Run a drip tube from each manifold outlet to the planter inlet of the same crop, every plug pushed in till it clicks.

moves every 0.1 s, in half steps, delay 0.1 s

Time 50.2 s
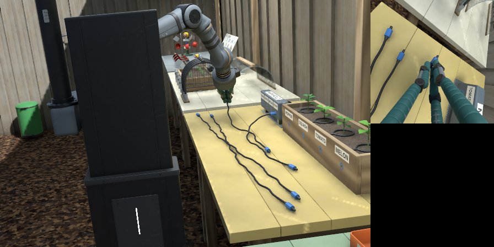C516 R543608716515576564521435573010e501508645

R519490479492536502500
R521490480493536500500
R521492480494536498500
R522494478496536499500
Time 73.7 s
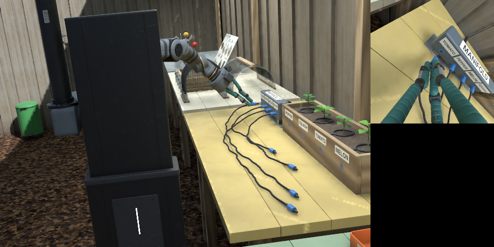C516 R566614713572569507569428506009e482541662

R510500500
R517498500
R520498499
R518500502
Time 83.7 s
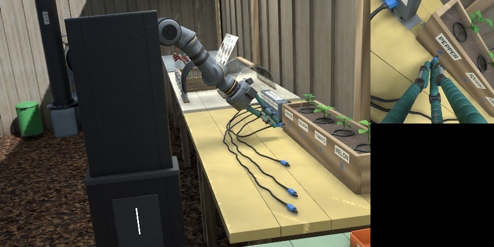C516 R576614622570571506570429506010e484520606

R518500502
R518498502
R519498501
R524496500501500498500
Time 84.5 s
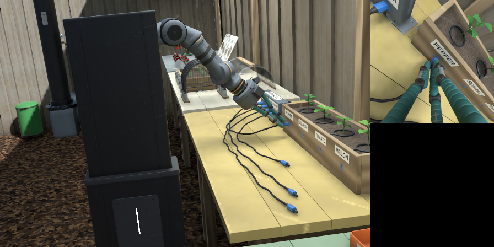C516 R582613623570572506571430506010e490520609

R545488494500502483500
R532488495501500488500
R521490497499500494500
R511494498499500497500
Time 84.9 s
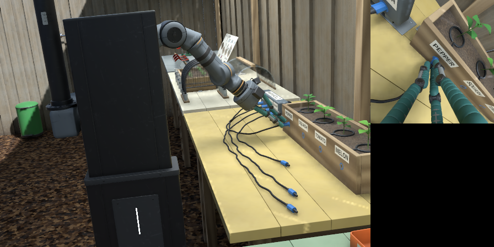C516 R582614623571570506570429505010e488521608

R501496498499500497500
R499496497
R499496497500500500500
hold
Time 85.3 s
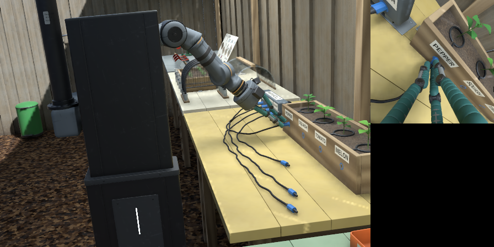C516 R582614623571570506570429505010e488521608

hold
R499498497498500499519
hold
hold
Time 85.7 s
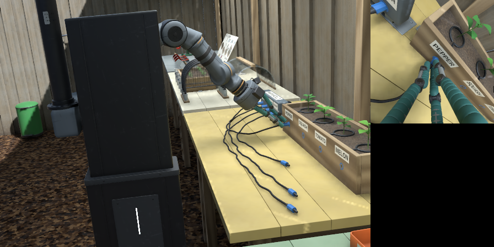C516 R582613623571570505570429506015e488521608

hold
hold
hold
R497496501500502500500
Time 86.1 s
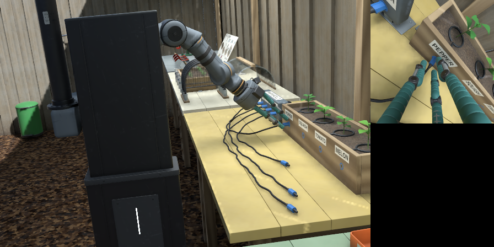C516 R582613623571570505570429506029e488521608

R491478496502510501500
R485458490501518503500
R482460473501526506500
R480472458502532508500
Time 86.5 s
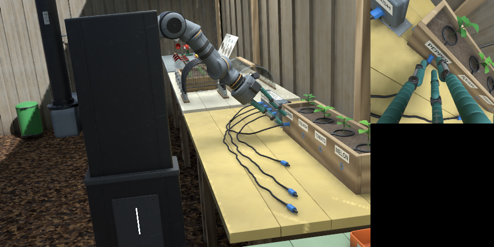C516 R579606620570571497571430496029e488511611

R479486445502534511500
R481492439503536514500
R480496436503536514500
R481498439502536511500
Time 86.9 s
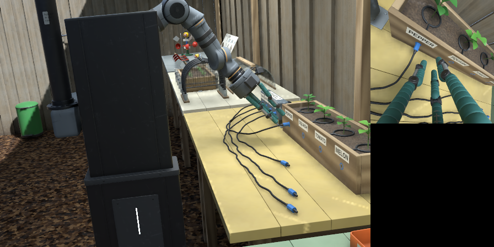C516 R575604608561577482573436476029e493501613

R479500438502536508500
R479504435500538507500
R479506435498538503500
R479510435496536499500
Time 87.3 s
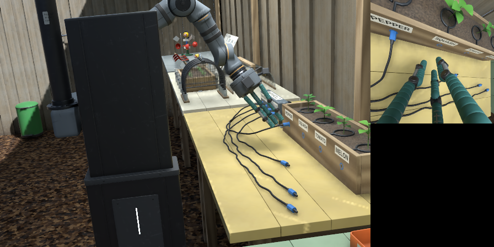C516 R570604594550580467566440456029e499498613

R480512436494536498500
R480514436493536496500
R482518437491536492500
R481520439490534491500
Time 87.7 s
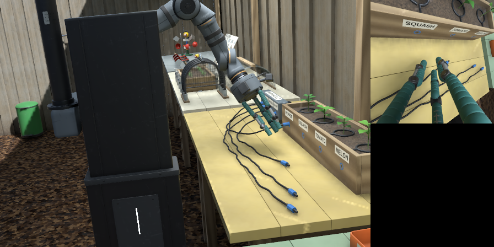C516 R566608580542576450550435443029e502502612

R483522443491534492500
R488526446492532494500
R497532457493524496500
R504534469497516498500
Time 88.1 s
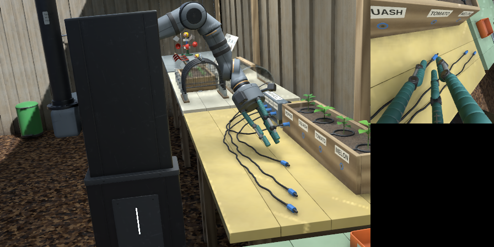C516 R563613568533571437532429437029e508511611

R503520485
R501506496500502500500
hold
hold
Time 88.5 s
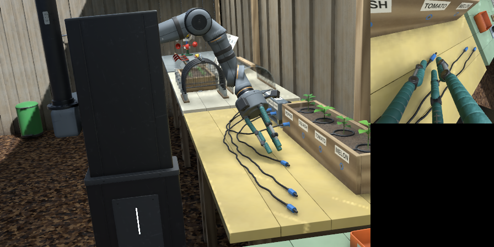C516 R563616566530570436530429436029e510514611

R510508482500500500489
R518516466
R515528467
R511532481
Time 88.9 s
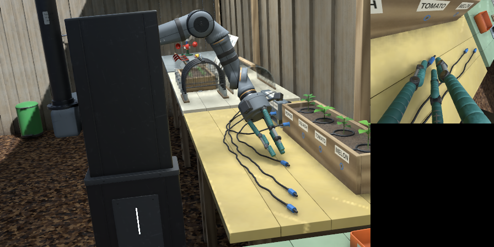C516 R566620561530570436530429436019e513517607

R503526495
R502516501
R500510500
R501506498
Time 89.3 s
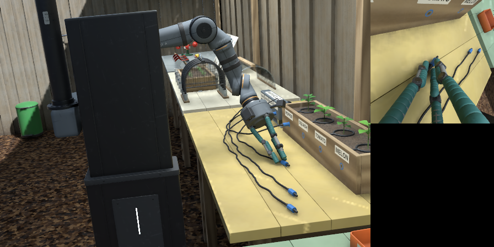C516 R567624560530570436530429436018e514521607

R500504500
hold
hold
R501504498500500500482
R502504497
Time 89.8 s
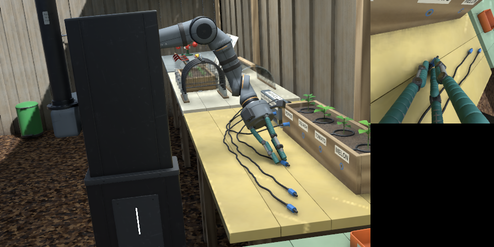C516 R567624560530570436530429436017e514521607

hold
R502502497
R499500497
R499494497
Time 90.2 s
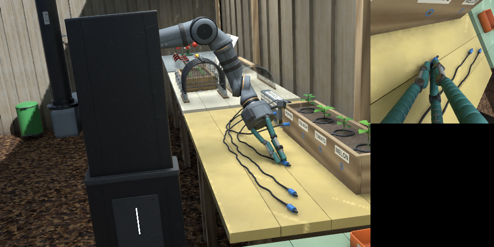C516 R567624560530570436530429436011e515521606

R501474503500494500500
R500452507500486500500
R500442514502478501500
R502444518502470501500
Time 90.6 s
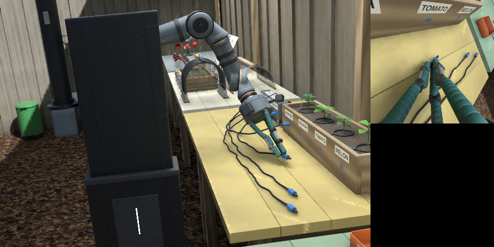C516 R567616561537571440536429439010e509513605

R506458523500466500500
R505472528499464502500
R506478531499464502500
R509480530502464501500e451486476
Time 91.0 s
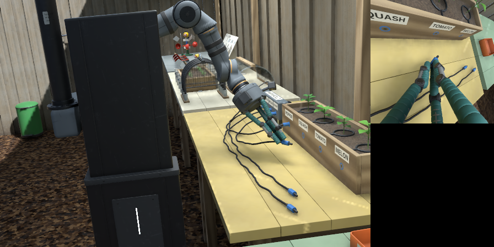C516 R568608567551571451552430452010e500505602

R507486529502462501500e456488473
R505488528500462500500e465488474
R506494531500464500500e472490477
R506498531501464498500e481492475
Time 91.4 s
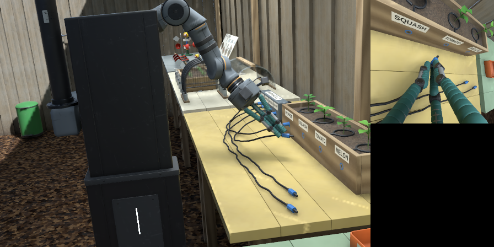C516 R570605573562571468564430468010e492503597

R505506532501462498500e485498473
R505508532501462498500e487502472
R505512532500462500500e498508474
R508514532500462500500e505510475
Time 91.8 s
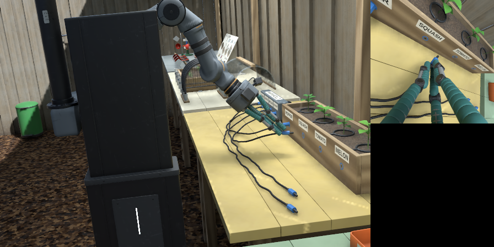C516 R571607580569571487570430487010e490504591

R511518529501464498500e512516475
R517520526501466498500e518516476
R527522521501474498500e532522485
R532524514500482500500e534526492
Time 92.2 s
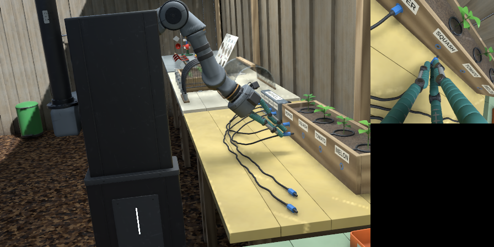C516 R574611585571571503571429503010e495507587

R523516506500490500500e519518493
R507504500e509504497
Re506500499
hold
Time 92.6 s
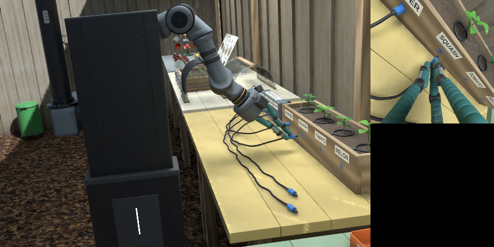C516 R577613586571571506570429506010e498509587

hold
R509502501500498500500
R516500501
R519500503e521500505
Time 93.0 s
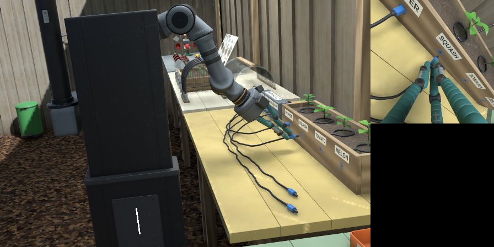C516 R579614586571571507570429507010e499510587

R519500503
R518500502499498502500
R518498502
R523496501501500498500e522498503
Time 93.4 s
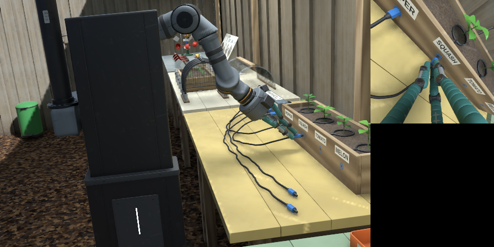C516 R582614587570571507571430508010e502510588

R532494502502500494500e525500502
R541490504500498493500e518506502
R545486504500498490500
R549486506500498486500
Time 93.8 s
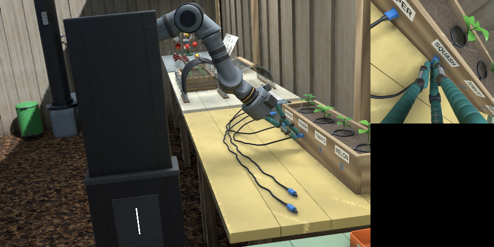C516 R585614587570571507571430507010e506510588

hold
R531488504
R521492502500498493500
R509494501499500497500
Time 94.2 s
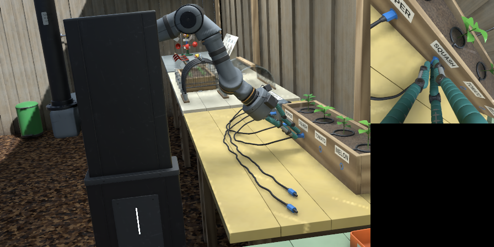C516 R585614587571570508570429507010e505510588

R500498500498500499500
R498498499
hold
hold
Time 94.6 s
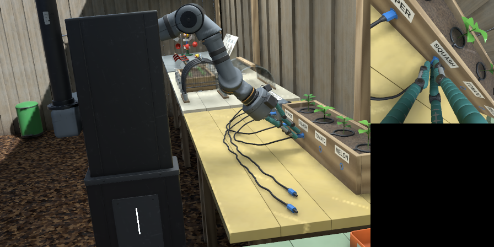C516 R585614587571570507570429507010e505510588

R498498499500500500520
hold
hold
hold
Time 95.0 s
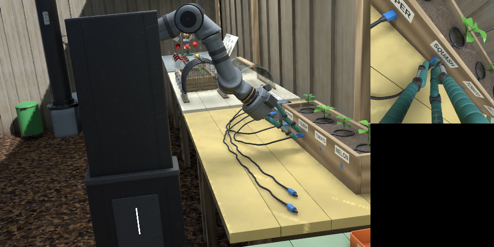C516 R585613587571570507570429507026e505510588

hold
hold
R497488498500504500500
R488466492500514500500e487464513
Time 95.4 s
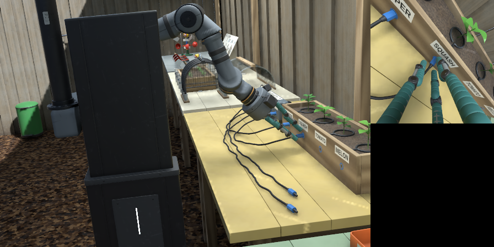C516 R584612587571570506570429506030e504509588

R480458479501524503500e489448517
R477466463503530507500
R476480446503534509500
R476488436502536511500
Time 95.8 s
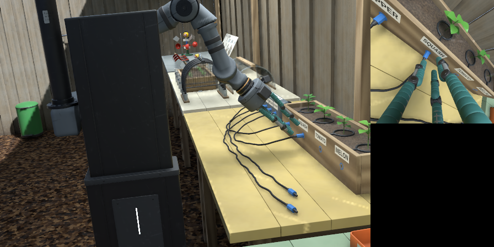C516 R580605579568573493572432490030e501499590

R477494434502536511500
R478496432502538511500
R478498429502538511500
R476500428502536508500
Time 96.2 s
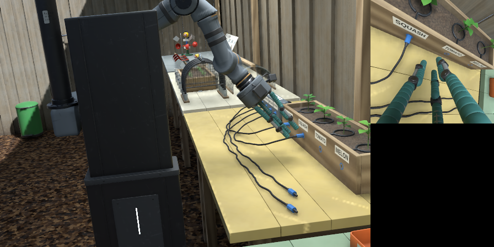C516 R574604564557578477572438468030e504494589

R474502427501538506500
R474504427498538503500
R474508427496538502500
R474510427496538499500
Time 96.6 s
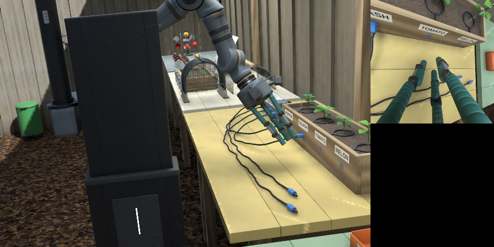C516 R569605549547580462562440449030e509493585

R473510426494538498500
R474512427492536494500
R476514428490536493500
R475516430490536493500
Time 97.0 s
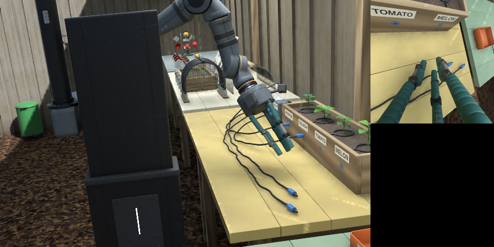C516 R563607533536576446544435438030e515497581

R478518432490536493500
R480522436492534494500
R488528446493528496500
R496532459495522497500
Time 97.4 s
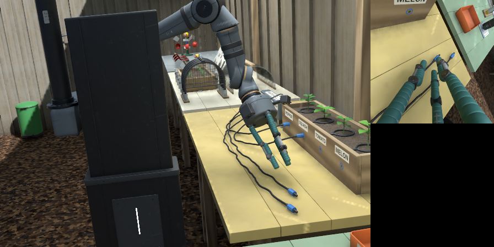C516 R559613519524571434524430433030e521505577

R501526477498514499500
R501512491
hold
hold
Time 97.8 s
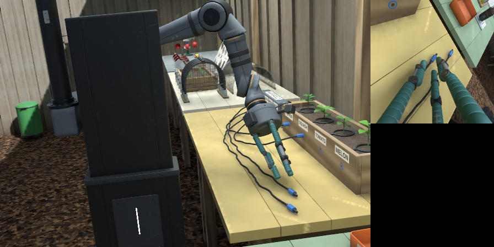C516 R559616516520571432520429432030e524509575

hold
R505510479500500500488
R507520461
R506532466
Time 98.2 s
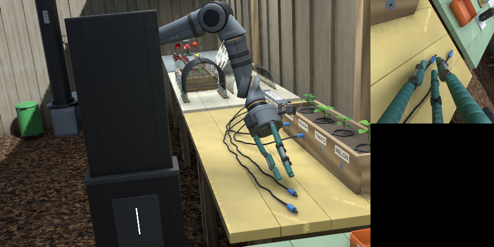C516 R559618511520571432520429432024e525512572

R504534483
R501526496
R499514497
R500510500
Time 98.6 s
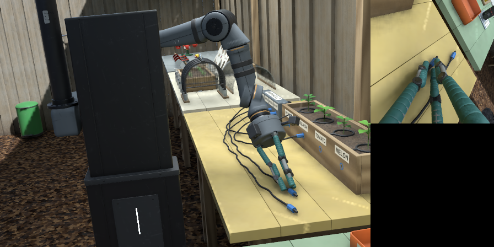C516 R560624509520571432520429432018e526517570

R500508500
hold
hold
R500506500500500500482
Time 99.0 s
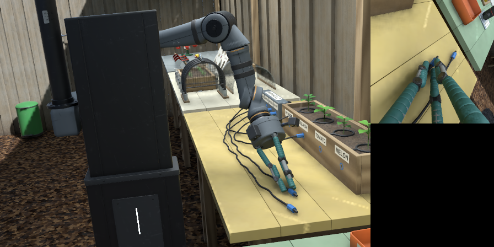C516 R560624509520570432520429433018e526517570

R501506498
R502506497
R505504496
R502502497
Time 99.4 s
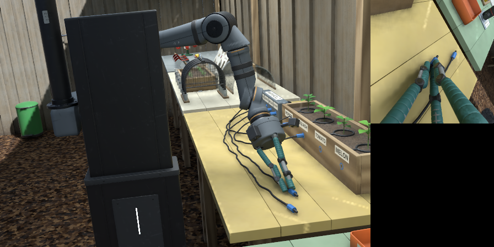C516 R560624509520570432520429433011e526518570

R501496498
R502476501500494500500
R501452506498486499500
R503444517497476501500
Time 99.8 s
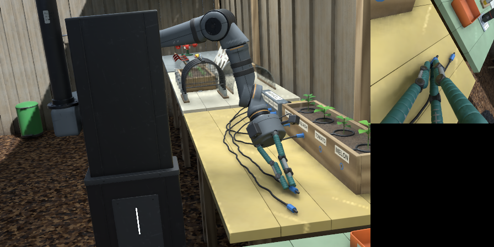C516 R560619509524570433523428434010e523513570

R509446526496468502500
R514462533498464503500
R514476536499464502500
R515480539500464500500
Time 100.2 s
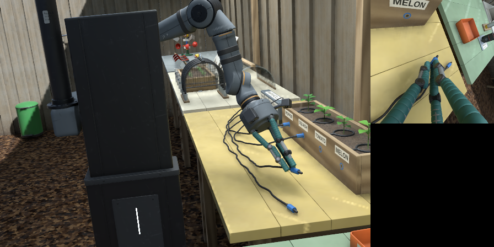C516 R563610516540569439540428444010e514505572

R515480542502462501500
R515484542502464501500
R515488542502464501500e482480490
R518490546502462501500e496478485
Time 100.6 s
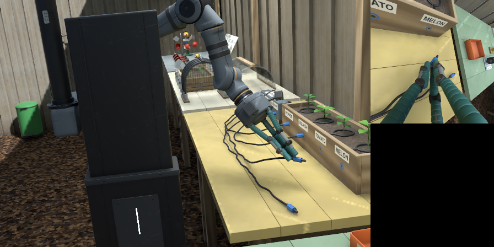C516 R566606525554570453555428457010e507500571

R518494546504462501500e493482481
R516498547504462501500e500490478
R515504546504462501500e505494475
R516508547506462499500e507500471
